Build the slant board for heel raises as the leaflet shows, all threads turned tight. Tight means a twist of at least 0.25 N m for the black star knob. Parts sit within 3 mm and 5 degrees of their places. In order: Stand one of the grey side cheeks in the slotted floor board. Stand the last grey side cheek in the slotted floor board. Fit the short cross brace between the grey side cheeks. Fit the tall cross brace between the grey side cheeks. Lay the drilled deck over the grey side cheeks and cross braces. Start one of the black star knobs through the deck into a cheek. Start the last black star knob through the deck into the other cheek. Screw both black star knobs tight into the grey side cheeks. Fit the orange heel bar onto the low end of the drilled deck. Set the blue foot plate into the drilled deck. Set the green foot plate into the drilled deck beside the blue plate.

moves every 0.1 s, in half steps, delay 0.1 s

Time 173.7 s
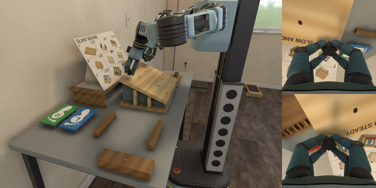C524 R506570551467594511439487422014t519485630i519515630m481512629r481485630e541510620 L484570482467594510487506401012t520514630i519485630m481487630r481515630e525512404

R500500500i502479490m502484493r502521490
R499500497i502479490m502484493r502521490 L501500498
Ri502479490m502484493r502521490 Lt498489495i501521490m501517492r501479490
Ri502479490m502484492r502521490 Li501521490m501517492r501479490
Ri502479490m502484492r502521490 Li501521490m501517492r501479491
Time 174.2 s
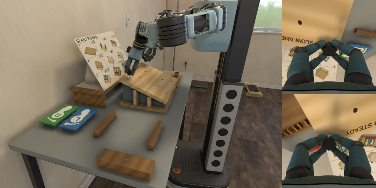C524 R505570551467594511439487422014t519485630i519515630m481513629r481485630e541510619 L483570482467594510487506401012t519514629i519485630m481487630r481515630e525512404

Ri502479490m502484492r502521490 Lt499490496i501521490m501517492r501479490
Ri502479490m502484493r502521490 Li501521490m501518492r501479490
Ri502479490m502485493r502521490 Lt499491496i501519491m501516493r501481491
R499504502i502479490m502485493r502521490 L502504501t499494498i501514494m502511495r502486494
R496510503i502479490m502484493r502521490 L499510502i502514494m502511495r502486494
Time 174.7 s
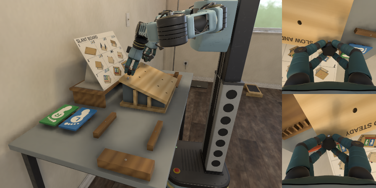C524 R505570551467594511439487422014t519485630i519515630m481512629r481485630e540510619 L483570482467594510487506401012t519514629i519485630m481487630r481515630e525512404

R496516503i502479490m502484493r502521490 L496516503i502515494m502511495r502485494
R496516503i502479490m502484493r502521490 L496516503i502515494m502511495r502485494
R499514502i502479490m502484493r502521490 L497514501i502515494m502512495r502485494
R499512502i502479490m502484493r502521490 L499512502i502514494m502512495r502485494
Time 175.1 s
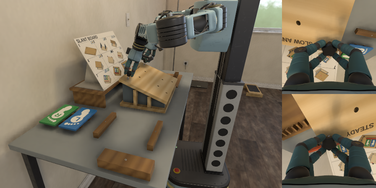C524 R504572551467594511439487422014t519485630i519515630m481513629r481485630e540511619 L483572482467594510487506401013t519514630i519485630m481486630r481516630e525513404

R499512502i502479490m502484493r502521490 L499512502i502514494m502512495r502485494
R497512501i502479490m502484493r502521490 L499512502i502514494m502512495r502485494
Ri502479490m502484493r502521490 L497508501i502514494m502511495r502485494
R499504502i502479490m502484493r502521490 Li502514494m502511495r502485494
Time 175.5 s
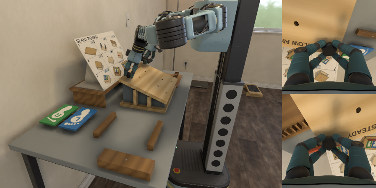C524 R504575552467594511439487422014t519485630i519515630m481513629r481485630e541512619 L482575482467594510487506401013t519514630i519485630m481486630r481516630e525514405

Ri502479490m502484493r502521490 Li502514494m502512495r502485494
Ri502479490m502484493r502521490 Li502514494m502512495r502485494
Ri502479490m502484493r502521490 Li502515494m502511495r502485494
Ri502479490m502484492r502521490 Li502515494m502511495r502485494
R502500501i502479490m502484492r502521490 L502500501i502514494m502511495r502485494
R502502501t499511496i502479490m502484493r502521490 L502502501i502514494m502511496r502485494
R502504501i502479490m502484493r502521490 Li502514494m502511496r502485494
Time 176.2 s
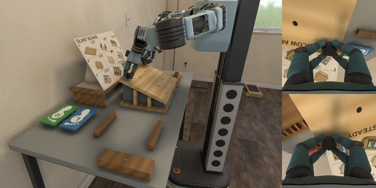C524 R503575552467594511439487422014t519485630i519515630m481513629r481485630e541512619 L482575482467594510487506401013t519514630i519485630m481486630r481516630e525514405

R499504502497504501500i502479490m502484493r502521490 L501504503498504499500i502514494m502511496r502485494
R499504502492518502500i502479490m502485493r502521490 L499504502493520501500i502514494m502512495r502485494
R501502503481556505500i502479490m502484492r502520490 L501502503481558505500i502515494m502512495r502485494
R501502503467594509500i502479490m502484492r502520490 L501502503466598511500t499493497i502515494m502512495r502485494
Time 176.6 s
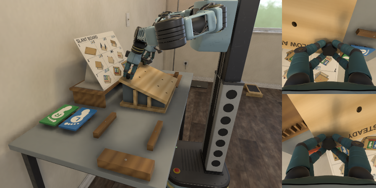C524 R503576552467594510437486424014t519485630i519515630m481513630r481486630e541513619 L482576482468594510484505401013t519514630i519485630m481486630r481516630e524514405

R502502501459620512500i502479490m502484492r502520490 L501502503456626514500t499492497i502516493m502513495r502483493e494482503
R502502501454632513500i502479490m502484492r502520490 L501502503453638515500t499490496i502519492m502515494r502481492
R502502501453636515500i502479490m502484492r502520490 L501502503451642514500t499489495i502521490m502518492r502478490
R502502501453638515500i502479490m502484492r502520490 L501502503450644516500i502521490m502517492r502478490
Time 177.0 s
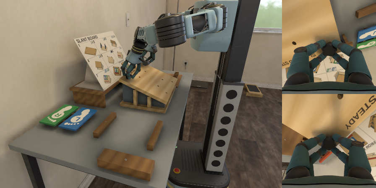C524 R503576552468594510408472472014t519485630i519515630m481513629r481486630e542517619 L482576482467594510433485427013t519514630i519485630m481487630r481515630e524512405

R502502501453638515500i502479490m502484492r502520490 L504502502450644516500i502521490m502517492r502479490e493476505
R502502501453638515500i502479490m502484492r502520490 L504502502450644516500i502521490m502517492r502479490
R502502501453638515500i502479490m502484492r502520490 L504502502448644515500i502521490m502517492r502479490
R502502501453638515500i502479490m502484492r502520490 L504502502448644515500i502521490m502517492r502479490
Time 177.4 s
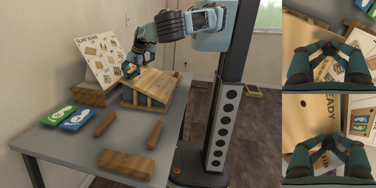C524 R503576552468594510419467548014t519485630i519515630m481513629r481486630e543522619 L482576483467594511406467501012t519514629i519485629m481487630r481515630e523509406

R502502501453638515500i502479490m502484492r502520490 L504502502448644515500i502521490m502517492r502479490e492478507
R500502500453638515500i502479490m502484492r502520490 L504502502450644516500i502521490m502517492r502479490
R500502500453638515500i502479490m502484492r502520490 L504502502451644514500i502521490m502517492r502479490
R500502500453638515500i502479490m502484492r502520490 L502502501451644514500i502521490m502517492r502479490
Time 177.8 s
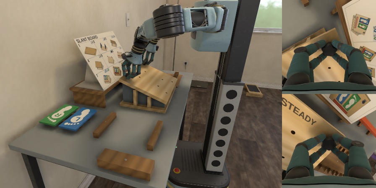C524 R503576552468594510478482596014t519485630i519515630m481513629r481486630e545528619 L482576482467594510440471574012t519514629i519485629m481487630r481515630e522505407

R500502500453638515500i502479490m502484492r502520490 L502502501449644513500i502521490m502516493r502479491e493476508
R500502500451638514500i502479490m502484492r502520490 L503502499450644516500i502521490m502517493r502479491
R499502502451638514500i502479490m502484492r502520490 L503502499450644516500i502521490m502516493r502479491
R499502502451638514500i502479490m502484492r502520490e512528491 L503502499450644516500i502521490m502517492r502479490e496474507
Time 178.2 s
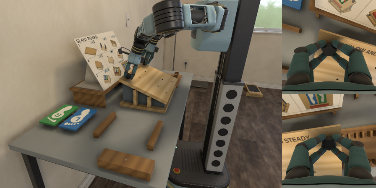C524 R504576552467594510550508586014t519485630i519515630m481513629r481486630e548534617 L482576482468594510513494599012t519513629i519485629m481487630r481515630e522502407

R499500502453638515500i502479490m502484492r502520490e506516494 L503502499450644516500i502521490m502516492r502479490
R499500502453638515500i502479490m502484492r502520490e502508496 L503502499450644516500i502521490m502516492r502479490
R499500502453636515500i502479490m502484492r502520490e501502498 L503502499448642515500i502521490m502516493r502479491
R499500502451636514500i502479490m502484492r502520490e502506496 L502500501448642515500i502521490m502516493r502479491
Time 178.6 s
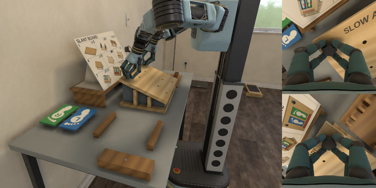C524 R503576552467594510592530525014t519485629i519515630m481513629r481486630e549538616 L482576482467594510578521558012t519513629i519485630m481487630r481515630e521498408

R499500502451636514500i502479490m503484492r502520490e502502501 L502500501448642515500i502521490m502517493r502479491
R499500502451638514500i502479490m503484492r502520490e497496501 L502500501451644514500i502521490m502517492r502479490e499484506
R499500502451638514500i502479490m503484492r502520490e500498500 L500500500451644514500i502521490m502517492r502479490e501494503
R499500502451638514500i502479490m503484493r502520491e499498502 L500500500451644514500i502521490m502517492r502479490
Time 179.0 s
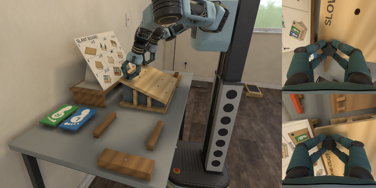C524 R503576551467594510579533449014t519485630i519515630m481513629r481486630e549538616 L482576482467594510592535480012t519513629i519485630m481487630r481515630e521494410

R501502503451638514500i502479490m503484493r503520491 L502500501450644516500i502521490m502517492r502479490
R501502503457626513500i502479490m503484492r503520490 L502500501454630513500i502521490m502517492r502479490
R501502503470588509500i503479490m503484492r503520490 L502500501467592509500i502521490m502517492r502479490
Ri503479490m503484492r503520490 Li502521490m502517492r502479490
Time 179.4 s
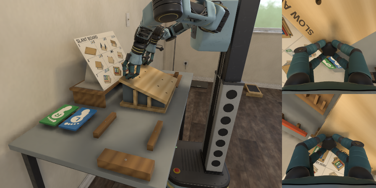C524 R503576552467594510520517404014t519485629i519515630m481513629r481486630e550540615 L482576482467594511546526415012t519513629i519485630m481487630r481515630e521492411

Ri503479490m503484493r503520491 Li502520491m502516493r502480491
Ri503479490m503484493r503520491 L502500501497506501500t499494498i502514494m502510496r502486494
Ri503479490m503484493r503520491 Lt499493498i502516493m502512495r502484494
Ri503479490m503484493r503520491 Lt499491497i502519492m502515494r502482492
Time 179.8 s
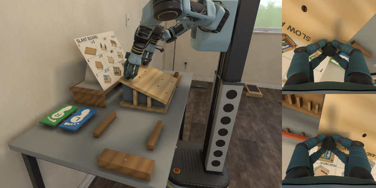C524 R503576552467594511499511401014t519485629i519515630m481513629r481486630e550542614 L482576482467594511526520405012t519513629i519485630m481487630r481515630e520491411

Rt499509496i502481491m502485493r502518492 Li502519492m502515494r502481492
Rt499504499i501491497m501493498r501508497 L500500500500498500500t499496499i501509497m501507498r501491497
R501502503500496500500t500499500i500501500m500501500r500499500 L500500500500496500500t500501500i500499500m500499500r500501500
R501500503502492501500t500497500i500502500m500503500r500498500 L502500501503492499500t500503500i500497500m500497500r500503500
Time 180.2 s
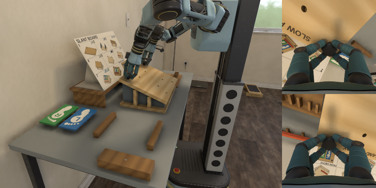C524 R503576552467594511499511401014t519485629i519516630m481513629r481486630e550542614 L482576482467594510526520405013t519514630i519484630m481486630r481515630e520491411

R502500501504486500500t500495500i500504500m500504500r500496500 L502500501505488498500t500505500i500496500m500496500r500504500
R502500501516454495500t500492501i500506500m500508500r500493500 L502498501516456495500t500508500i500493500m500491500r500507500
R503498499530414491500t499491502i500507501m500510501r500491501e484464512 L503498499530414491500t499509501i500492501m500490501r500508501
R504496500542378486500i500507501m500510501r500494501 L504496500543376487500i500496501r500505501
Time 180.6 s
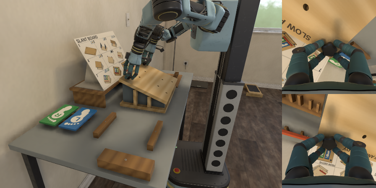C524 R503576552467594510506513401023t519480630i519520630m481517630r481481630e550541615 L482576482467594511533522408023t519519630i519480630m481482630r481520630e520492411

R504494500549360486500t500498501i500502501m500505501 L504496500550356484500t500502501m500497501
R504496500552352485500m500501501 L504496500553350483500e503524490
R504496500552350485500t500501500 L503496499553348483500
R503496499553350483500 L503496499553346486500
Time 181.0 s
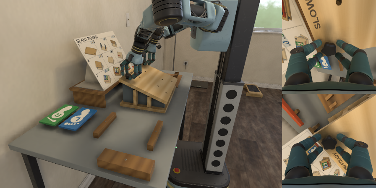C524 R503576552467594510568531434034t519475631i519525631m481526631r481476631e548534617 L482576483467594510585534459032t519524631i519476631m481475631r481525631e521496409

R502498501553350483500 L503498499552346485500
R503498499553350483500 L503498499553346486500e502522496
R503498499552350485500 L503498499554346484500
R503498499552350485500 L502498501554346484500
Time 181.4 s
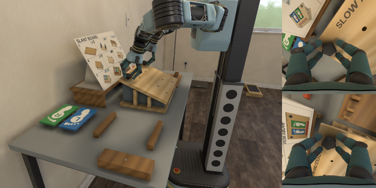C524 R503575552467594510594531515033t518475631i519525631m481525631r481476631e545527619 L482576482467594510586525545032t519524631i519476631m481475632r481525631e522500408

R502498501552350485500 L503500499554346484500
R502500501552350485500 L502500501553346483500
R502500501553350483500e486454501 L502500501552348485500e502520496
R502500501553350483500 L502498501552348485500
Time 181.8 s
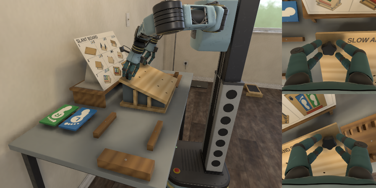C524 R503575552467594510552509585033t518475631i519524631m481525631r481476631e543521619 L482575482468594510522497597032t519524631i519476631m481475632r481525631e522503407

R502498501553350483500 L503498499552346485500
R502498501552350485500 L503498499554346484500
R503498499552350485500 L503500499554346484500e505520496
R503498499552350485500 L502500501554346484500
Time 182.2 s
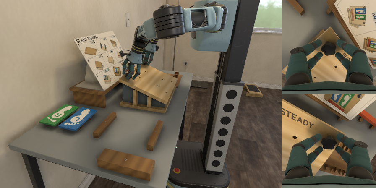C524 R503575552468594510473480594033t518476631i519524631m481525631r481476631e541514619 L482575482468594510443472577032t519524631i519476631m481475632r481525631e523507406

R503498499552350485500 L502500501553346483500
R502498501553352483500 L502498501553346483500
R502500501553352483500 L503500499553348483500e505516496
R502500501553350483500 L503500499553348483500
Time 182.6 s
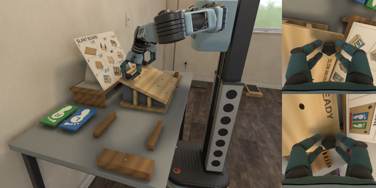C524 R504575552467594510413466536033t518476631i519524631m481525631r481476631e540509619 L482575482468594510405468499032t519524631i519476631m481475632r481525631e524510405

R503500499553350483500e492462493 L503500499553346483500
R503498499553350483500 L502500501553346483500
R502498501552352485500 L502500501552348485500
R502498501539384487500 L502498501541380488500e503512499
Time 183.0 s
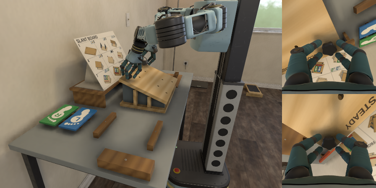C524 R504576552467594511415476452033t518476631i519524631m481525631r481476631e538503617 L482576482468594510438488422032t519524631i519476631m481475632r481525631e524514405

R502498501524428493500 L502498501526426494500
L503498499513466498500
R502500501 L503500499
hold
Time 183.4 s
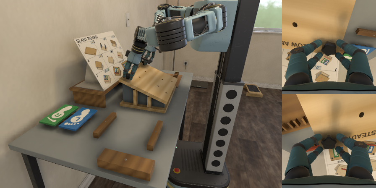C524 R504575552467594510449491414033t518476631i519524631m481525631r481476631e538499617 L482575482467594510486506401032t519524631i519476631m481475632r481525631e525515405

hold
R502500501500500500500
hold
Rt500505500i500495500m500494500r500508500 Lt500495500i500508500m500506499r500495500
R503500499500502500500r500510500 L502500501500502500500i500510500
R503500499498504499500t500505500i500495500r500505500 L502500501497506501500t500495500i500505500m500506500r500495500
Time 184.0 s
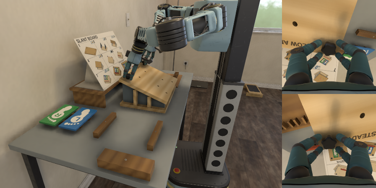C524 R503575552467594510450492414031t518476631i519524631m481524631r481477631e538499617 L482576482467594511487507401030t519523631i519477631m481476631r481524631e525515405

R502502501497510501500t500505500i500495500m500494500r500505500 L502502501497510501500t500495500i500505500m500505500r500495500
R500502500492526502500t500505500i500495500m500495500r500501500 L500502500490526501500t500495500i500499500m500505500r500495500
R500502500478564506500t500501499i500498499m500498499r500502499 L500500500478564506500t500499499i500502499m500502499r500498499
R500500500465602510500t500505498i500492497m500491497r500509497 L500500500464606512500t500494498i500512496m500510496r500489496
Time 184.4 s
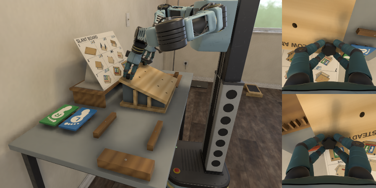C524 R503576552467594511446491416019t518483631i519518631m481518632r481483631e538500617 L482576482467594511482505402017t519517631i519483631m481483631r481519631e525515405

R502500501454630513500t500509496i500487495m500485494r500516494 L502500501453636515500t500491496i500520492m500516493r500483493
R502500501450642516500t500514495i500481492m500479491r500521491 L502498501447648517500t499490496i500520492m500517493r500482492e492480507
R502500501450646516500t500515494i500480491m500478490r500522490 L502498501447652517500t499490496i500520491m500517493r500481492
R502498501450648516500m500478490r500521490 L502496501447654517500t499488495i500521490m500518492r500480491
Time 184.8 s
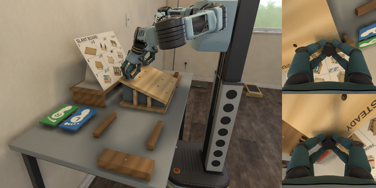C524 R503576552468594510410473466015t519484630i519515630m481516631r481486630e539505618 L482576482468594511428483433012t519514630i519486630m481486630r481516630e524513405

R502498501449648518500 L502496501447654517500r500480491e492476507
R502498501449648518500 L502496501446654518500i500521489m500518491
R502498501449648518500 L504496502446654518500m500519491
R502498501448648515500e509530505 L504496502447654517500e493474505
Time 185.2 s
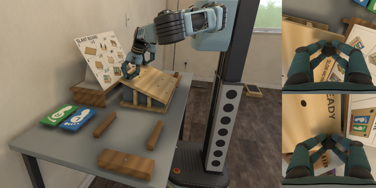C524 R503576552468594511419467548013t519485630i519514630m481515630r481486630e540510619 L482576482468594510407467515011t519513630i519486630m481486630r481515630e523510406

R502498501448648515500 L504496502447654517500
R502498501447648517500 L504496502447654517500
R502498501449648518500 L504496502447654517500
R502498501449648518500e507526499 L504496502447654517500e493474508
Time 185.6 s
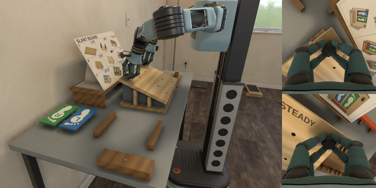C524 R503576552468594510484484597012t519485630i519514630m481515630r481486630e542516619 L482576482468594510455475586011t519513630i519487630m481487630r481515630e523506406

R502498501450646516500e510536499 L504496502447652517500
R501498503450646516500 L504496500447654517500
R501498503448648515500 L504496500447654517500
R501498503448648515500 L504496500446654516500e495474509
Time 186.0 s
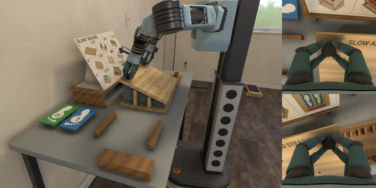C524 R503576552468594510559512580012t519485630i519514630m481515630r481486630e543521619 L482576482467594510536503593011t519514630i519487630m481487630r481515630e522502407

R502498501448648515500 L504496500445654517500
R502498501450648516500 L504496500447654517500
R502498501450648516500e512536491 L504496500447654517500e497472510
R502498501450648516500 L504496500447652517500
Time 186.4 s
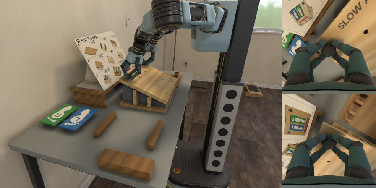C524 R503576552468594509595532507012t519486630i519514630m481515631r481486630e545528619 L482576482467594510591529531010t519514630i519487630m481487630r481515630e521499408

R504498502450648516500 L504496500446652516500
R504498502450648516500 L504496500446652516500
R504498502450648516500 L503496499446654516500e496470511
R502498501453634515500 L503496499451640514500
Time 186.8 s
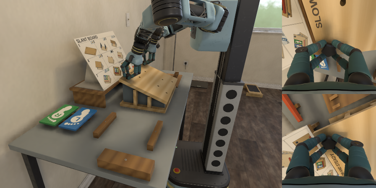C524 R503576552468594510564530429013t519486630i519515630m481515631r481487630e548534617 L482577483467594510578533446010t519514630i519487630m481487630r481515630e521494410

R502498501466594511500 L503496499466598511500
R502498501483552506500 L503496499481554505500
hold
L503496499497506501500
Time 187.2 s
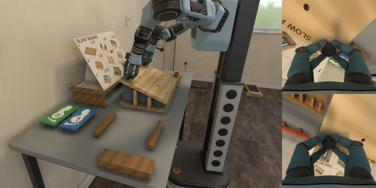C524 R503576552467594510511514402013t519486630i519515630m481515631r481487630e550540615 L482577483467594511528521406010t519514630i519487630m481487630r481515630e520491411

hold
hold
R502498501500496500500t499511495i500482492m500481491r500518491 L503496499500498500500t499490496i500519491m500516493r500482492
R503498499503494499500t500505498i500492497m500491497r500509497 L503496499500496500500t500496498i500509496m500507497r500492497
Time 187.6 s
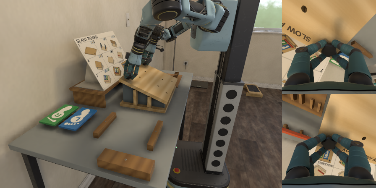C524 R503576552467594510508514401013t519486630i519515630m481515631r481487630e550540615 L482577483467594511526520405010t519514630i519487630m481487630r481515630e520491411

R503498499503490499500t500499500i500501500m500501500r500499500 L503496499503490499500t500501500i500499500m500499500r500501500
R503496499508480498500t500497500i500502500m500502500r500497500 L503496499508480498500t500502500i500498500m500498500r500503500
R503496499519444495500t500496500i500504500m500504500r500496500 L503496499522442494500t500504500i500496500m500496500r500504500
R503496499533404491500t499492500i500507500m500507500r500492500 L503496499535402490500t500508500i500492500m500492500r500507500e502514496
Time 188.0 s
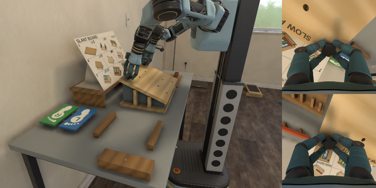C524 R503576552467594510514516402018t520483630i519518630m481518631r481484631e550540615 L482576483467594511532522408015t519516630i519484630m481484630r481517630e520491411

R503498499543372487500t499493501i500508500m500508500r500491500 L504496500544368486500t499509501i500490501m500490501r500509501
R504498502549358486500i500505500m500505500r500494500 L504496500550354484500i500491501m500493501
R502498501552354485500m500502500e480450512 L504498500553348483500t499502501i500496501r500503501
R502498501553354483500 L503498499554346484500i500499500m500499500r500499500
